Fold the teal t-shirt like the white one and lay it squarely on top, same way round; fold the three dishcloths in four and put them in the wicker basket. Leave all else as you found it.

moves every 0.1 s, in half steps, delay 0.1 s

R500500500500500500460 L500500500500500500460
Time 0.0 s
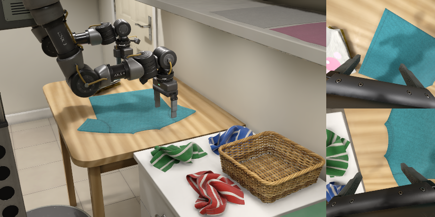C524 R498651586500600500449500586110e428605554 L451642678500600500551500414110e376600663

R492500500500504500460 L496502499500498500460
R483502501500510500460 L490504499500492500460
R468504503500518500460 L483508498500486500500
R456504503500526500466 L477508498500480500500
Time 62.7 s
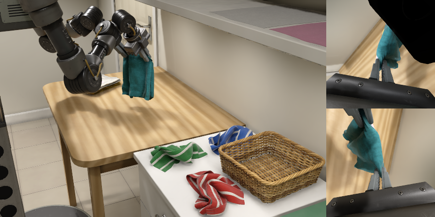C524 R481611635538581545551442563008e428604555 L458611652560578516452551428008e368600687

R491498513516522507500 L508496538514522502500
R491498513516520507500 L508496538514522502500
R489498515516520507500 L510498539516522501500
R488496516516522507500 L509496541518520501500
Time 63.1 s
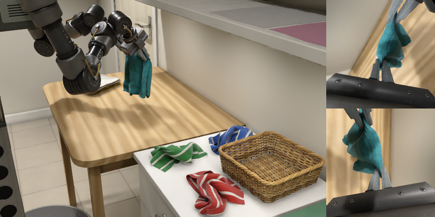C524 R479611638541577548562438548008e428605555 L459611660561578514442556441008e363603681

R488498516517522508500 L510498542517520502500
R488498516517522508500 L510498542516520501500
R486498517516520507500 L509498541516520501500
R488498516514518505500 L507498539516520501500
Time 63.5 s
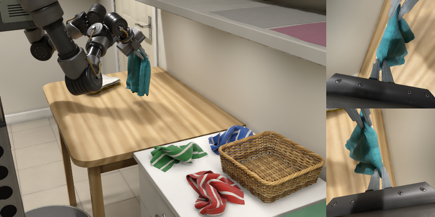C524 R477610641544574550571437530008e430604554 L461610668562577514434561456008e360606672

R488500513513514504500 L507500531513516501500
R490498510509512503500 L505500524510510501500
L502498515
R500500503501502501500
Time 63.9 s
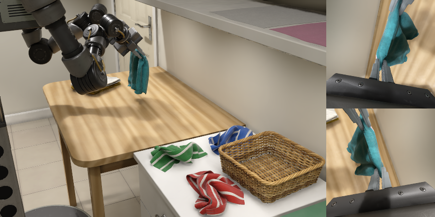C524 R474610644548571551575437517008e436602554 L463610674564576513430564469008e361607663

L500500503500500500500
hold
hold
hold
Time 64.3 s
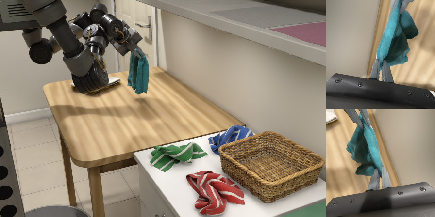C524 R474610644548571551576437516008e435602554 L463610675563576513429564470008e361607663

hold
hold
hold
hold
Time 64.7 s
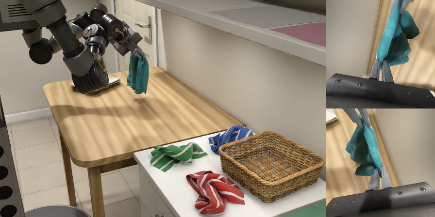C524 R474610644548571551576437516008e435602554 L463610675563576513429564470008e361607663

hold
hold
hold
hold
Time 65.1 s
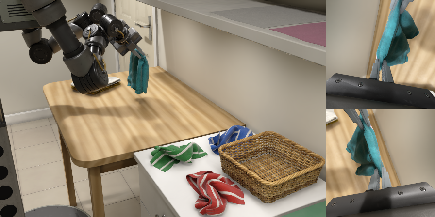C524 R474610644548571551576437516008e435602554 L463610675563576513429564470008e361607663

hold
hold
hold
hold
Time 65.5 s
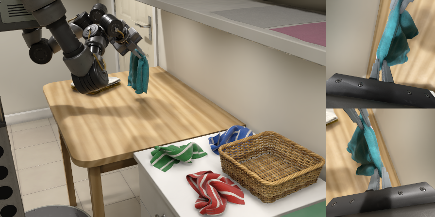C524 R474610644548571551576437516008e435602554 L463610675563576513429564470008e361607663

B500500502
B500500509
B500500522
L497500503 B500500536
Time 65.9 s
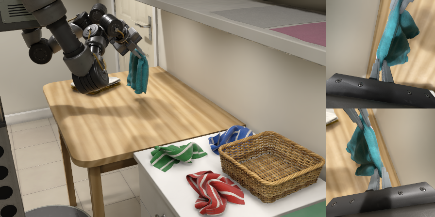C524 R474610645548571552576437517008e436602555 L462610676563576514430564469008e361607663

R497498503 B500500548
B500500557
R499500501 B500500564
L499500501 B500500570
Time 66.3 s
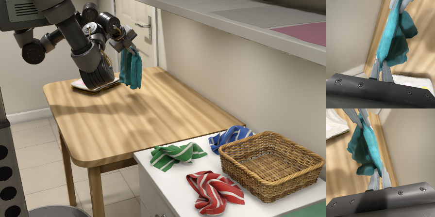C524 R465610661540571558573437527008e440602567 L449610690561576522435564460008e350607663

B500500574
B500500575
B500500575
B500500571
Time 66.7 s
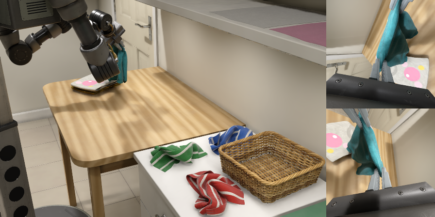C524 R446610684526571565565437542008e442602586 L424610708554576535445564447008e334607660

B500500564
B500500557
B500500546
L501498499 B500500535
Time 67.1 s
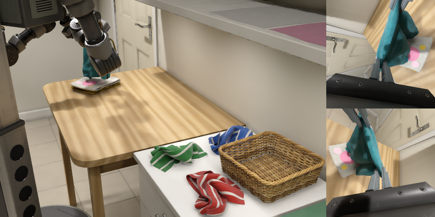C524 R425610700513571569556437554008e441602603 L399610720547576545456564437008e321607654

B500500522
B500500510
R503498497 L503500500
hold
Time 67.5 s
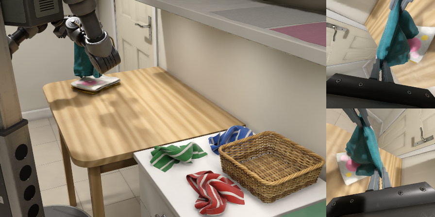C524 R417610705508571570551437558008e440602610 L389610723543576549461564434008e316607652

hold
R500500500
hold
hold
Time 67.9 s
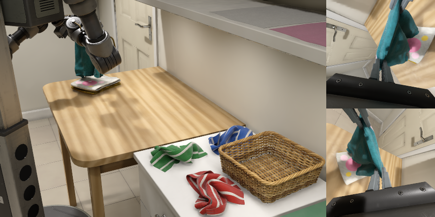C524 R417610705508571570551437558008e440602610 L390610723543576549461564434008e315607652

hold
hold
hold
hold
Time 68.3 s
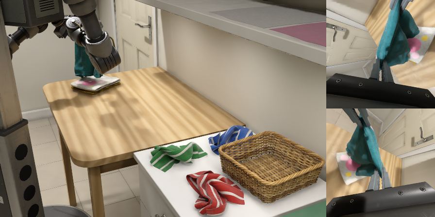C524 R417610705508571570551437558008e440602610 L390610723543576549461564434008e316607652

hold
hold
hold
hold
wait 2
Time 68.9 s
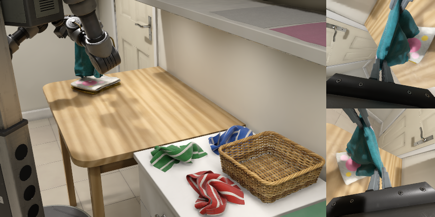C524 R417610705508571570551437558008e440602610 L390610723543576549461564434008e316607652

Re511498497
Re521498495
Re527496492
R500500500e519498491
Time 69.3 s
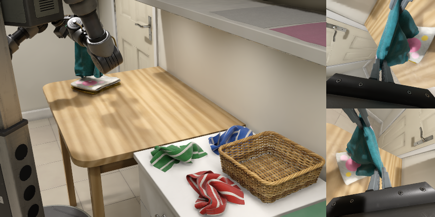C524 R417610705508571570551437558008e442602609 L389610723543576549461564434008e315607652

R504498507e498504487 L507500507
R512498514 L513500515
R519498523 L521498525
R527500530503502500500 L527498533501500499500
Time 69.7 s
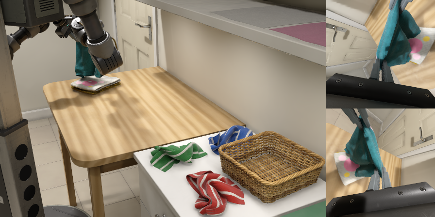C524 R419610707508571570551437558008e442602607 L391610725543576549461564434008e316607654

R531500534 L531500537
R534500537 L534500540
R535500538 L534500540501500499500
R535500538501502499500 L531500540
